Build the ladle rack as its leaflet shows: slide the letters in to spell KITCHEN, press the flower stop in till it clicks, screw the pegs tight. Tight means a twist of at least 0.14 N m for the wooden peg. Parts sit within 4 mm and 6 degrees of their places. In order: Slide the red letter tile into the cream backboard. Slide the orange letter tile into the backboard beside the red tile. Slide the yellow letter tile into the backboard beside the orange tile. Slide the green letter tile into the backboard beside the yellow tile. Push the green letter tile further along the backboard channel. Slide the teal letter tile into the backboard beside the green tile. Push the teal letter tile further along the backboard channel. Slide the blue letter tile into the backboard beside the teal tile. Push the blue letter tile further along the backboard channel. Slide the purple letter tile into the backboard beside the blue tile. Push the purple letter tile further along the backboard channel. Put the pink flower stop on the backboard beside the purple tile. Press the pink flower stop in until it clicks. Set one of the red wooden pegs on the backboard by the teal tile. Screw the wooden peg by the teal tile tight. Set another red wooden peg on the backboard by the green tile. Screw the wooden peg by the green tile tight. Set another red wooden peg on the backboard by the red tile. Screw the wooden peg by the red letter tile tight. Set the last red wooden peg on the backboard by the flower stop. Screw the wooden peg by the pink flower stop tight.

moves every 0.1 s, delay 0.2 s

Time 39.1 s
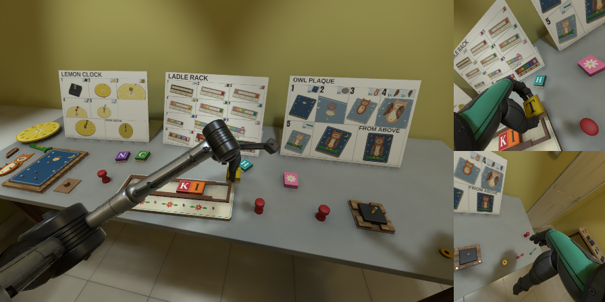C539 R620554292500600500584500554096t515488623i521606624m504606625r487607622l472604602e628532202 L501601341502600501488501401040t515480624i524426625m506425625r490459557l478459551e420580282 E511532

L494513497
hold
hold
hold
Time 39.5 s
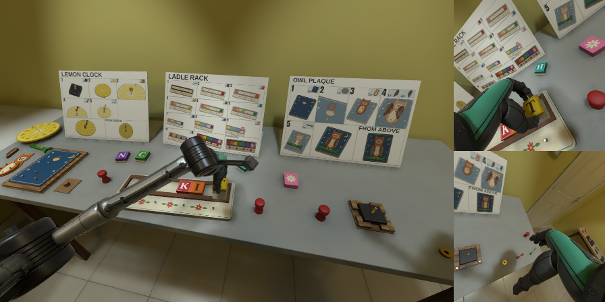C539 R620554292500600500584500554096t515488623i521606624m504606625r487607622l472604602e628532202 L495607339501600500486500401040t515480624i524426625m506425625r490457556l478458551e415581279 E511532

L500507499499500496500
L499513499498500493500
L499514499
L499509499499500498500
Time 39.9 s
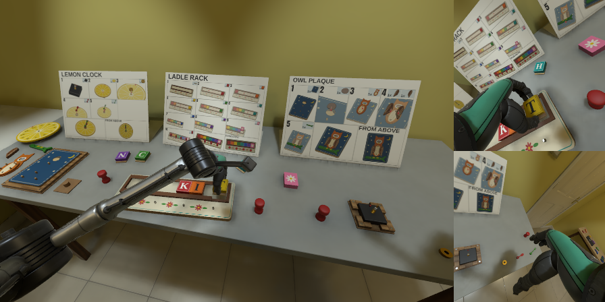C539 R620554292500600500584500554096t515488623i521606624m504606625r487607622l472604602e628532202 L495610338506600499486500401040t515480624i524426625m506425625r490457556l478458551e413582277 E511532

L499505500
L497502500
L496501501
L497501501499500501500
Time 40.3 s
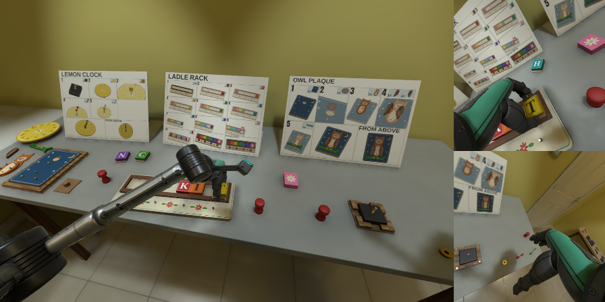C539 R620554292500600500584500554096t515488623i521606624m504606625r487607622l472604602e628532202 L494612338507600498486499401040t515480624i524425625m506425625r490457556l478458551e412583275 E511532

L499502501497500504500
L501503501496500506500
L502503502498500505500
L502502503
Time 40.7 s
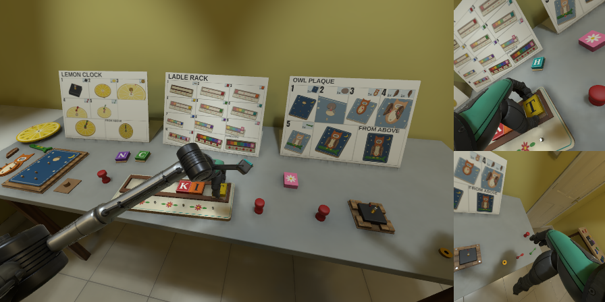C539 R620554292500600500584500554096t515488623i521606624m504606625r487607622l472604602e628532202 L494613339503600495486495401040t516480624i524425625m506425625r490457556l478458551e414582277 E511532

L501500503
L501500503501500500500
L501501501503500499500
L501501499504500499500t499489498i500505500
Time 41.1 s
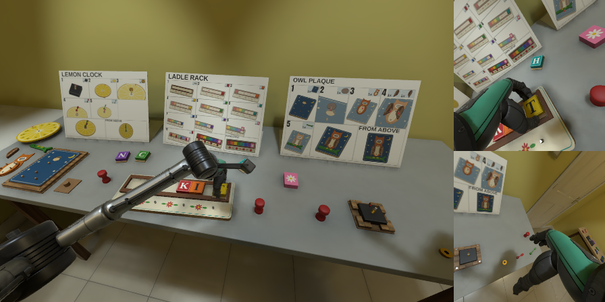C539 R620554292500600500584500554096t515488623i521606624m504606625r487607622l472604602e628532202 L494613340501600495486495401040t515480624i524426625m506426625r490457556l478458551e416582278 E511532

L500501498503500499500
hold
hold
Lt500492499i500504499m500504499
